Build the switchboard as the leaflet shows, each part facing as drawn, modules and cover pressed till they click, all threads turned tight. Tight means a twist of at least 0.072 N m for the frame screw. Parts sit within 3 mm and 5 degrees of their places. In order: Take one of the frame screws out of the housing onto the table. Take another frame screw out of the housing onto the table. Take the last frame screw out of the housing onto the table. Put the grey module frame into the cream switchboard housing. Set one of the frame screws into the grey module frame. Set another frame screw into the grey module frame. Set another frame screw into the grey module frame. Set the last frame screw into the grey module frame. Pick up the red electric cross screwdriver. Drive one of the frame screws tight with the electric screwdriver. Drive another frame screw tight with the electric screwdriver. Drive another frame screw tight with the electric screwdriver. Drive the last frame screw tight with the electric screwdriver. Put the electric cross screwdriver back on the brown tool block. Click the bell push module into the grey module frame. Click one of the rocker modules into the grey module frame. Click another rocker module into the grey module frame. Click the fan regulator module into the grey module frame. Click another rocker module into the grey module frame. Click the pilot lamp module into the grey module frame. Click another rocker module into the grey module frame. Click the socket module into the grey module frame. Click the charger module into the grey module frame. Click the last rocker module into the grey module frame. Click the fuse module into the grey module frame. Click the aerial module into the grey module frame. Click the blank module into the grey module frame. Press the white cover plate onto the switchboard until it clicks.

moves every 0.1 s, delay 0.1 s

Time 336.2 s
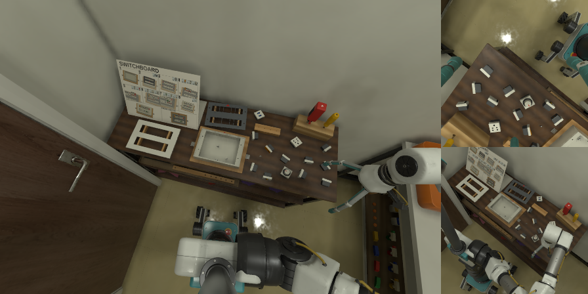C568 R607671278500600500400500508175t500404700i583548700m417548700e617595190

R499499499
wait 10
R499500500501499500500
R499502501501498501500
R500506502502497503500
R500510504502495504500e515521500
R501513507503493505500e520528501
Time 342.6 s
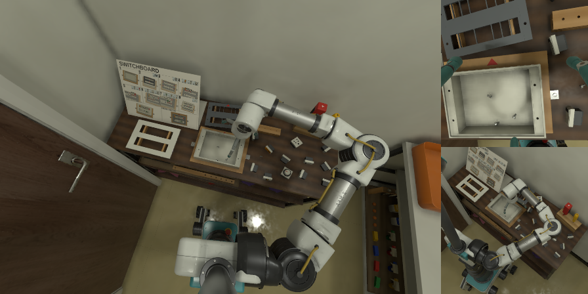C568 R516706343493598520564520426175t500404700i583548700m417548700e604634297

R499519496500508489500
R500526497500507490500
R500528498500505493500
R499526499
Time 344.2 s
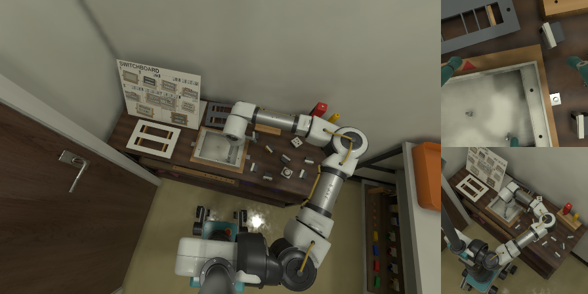C568 R518725342510598519558510419175t500404700i583548700m417548700e595637304

R495500500
R494499501
R493499501
R493499502
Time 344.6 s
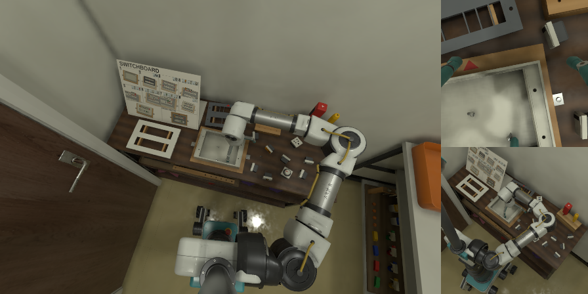C568 R517726342510598519558510419175t500404700i583548700m417548700e594638305

R493499503
R493499504
R494499504
R495499504
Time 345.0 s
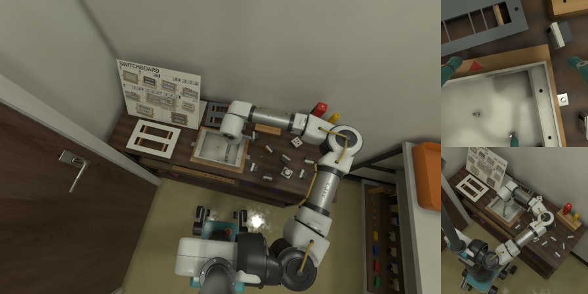C568 R515726344510598519558510419175t500404700i583548700m417548700e592638306

R496499505
R497499506
R498499506
R498499506
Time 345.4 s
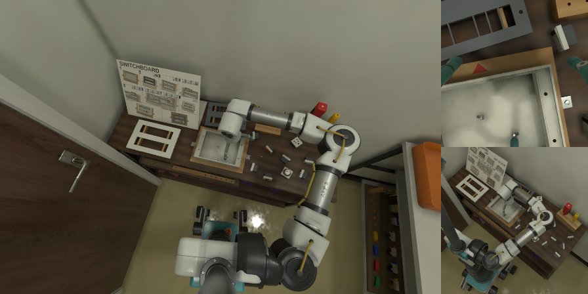C568 R514726346510598519558510419175t500404700i583548700m417548700e591638307

R499498504
R499497502
R499491499
R499485498
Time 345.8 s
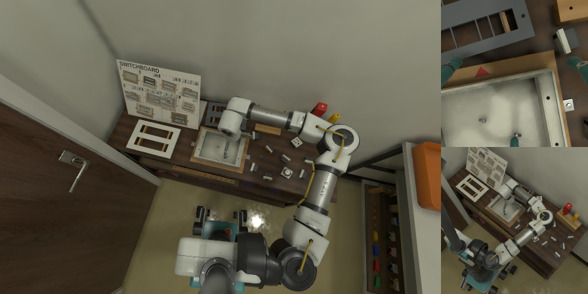C568 R514725347510598519558510419175t500404700i583548700m417548700e590638307

R499481497
R499481498
R499486499
R499491499
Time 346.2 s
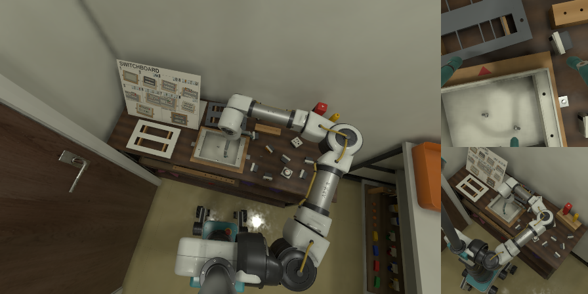C568 R514720347509598519558510419175t500404700i583548700m417548700e591636307

hold
hold
hold
R504504500
R509509501501500500500
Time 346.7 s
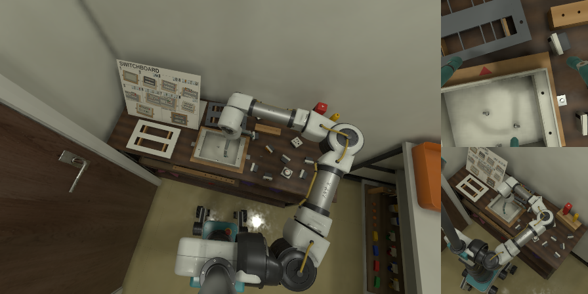C568 R514718347510598519558510419175t500404700i583548700m417548700e591635306

R510513501
R508513500
R503511500
R500508500
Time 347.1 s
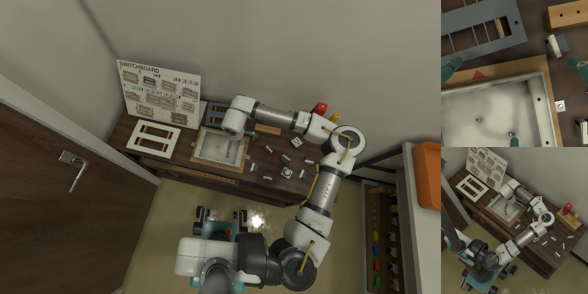C568 R517723347509598520558511419175t500404700i583548700m417548700e593637305

R498505501
R497502502
R495500504
R492499506
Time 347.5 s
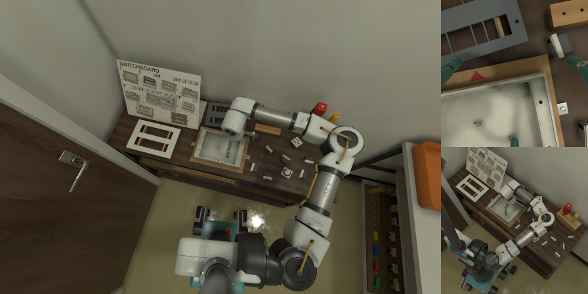C568 R517725348509598520558511419175t500404700i583548700m417549699e593638306

R490499508
R490499509
R490499510
R490499509m500499500
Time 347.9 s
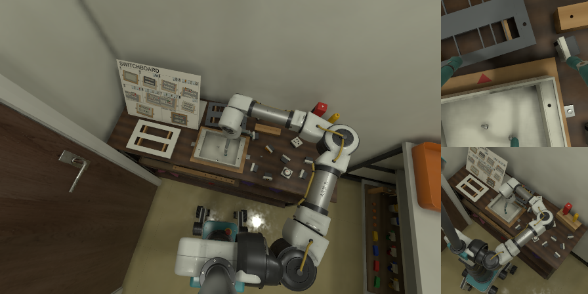C568 R514725351509598520558511419175t500404700i583548700m417549699e590639307

R492499507
R494498504
R497492501
R500486499
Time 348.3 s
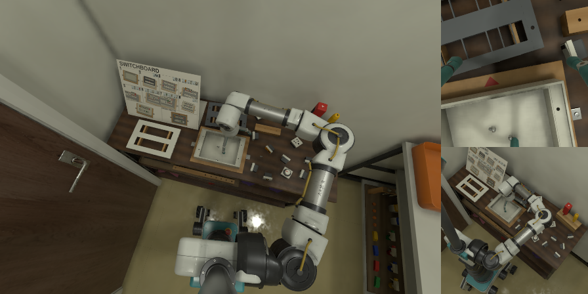C568 R512725353509598520558511419175t500404700i583548700m416548699e587639309

R500480498e503489497
R500480498e505488496
R499485499
R499492499500500500500
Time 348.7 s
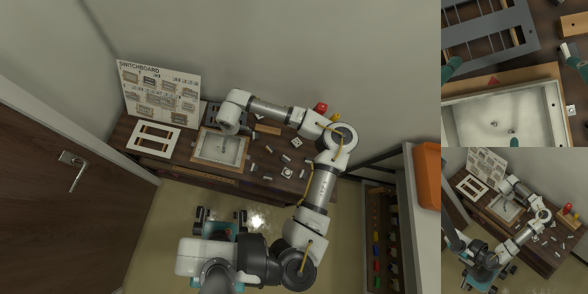C568 R512719353509597520558511419175t500404700i583548700m416548699e588636308

hold
hold
R499489496499499500500
R500480491497498500500
R500477476492494500500
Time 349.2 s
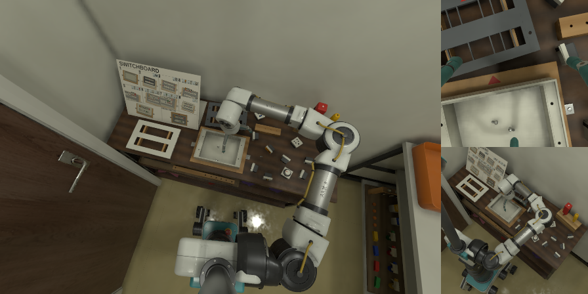C568 R512717352509598520558511420175t500404700i583548700m416548699e588634307

R501484458487490500500
R502496440483487500500
R502505428480485500500
R502511423479485501500
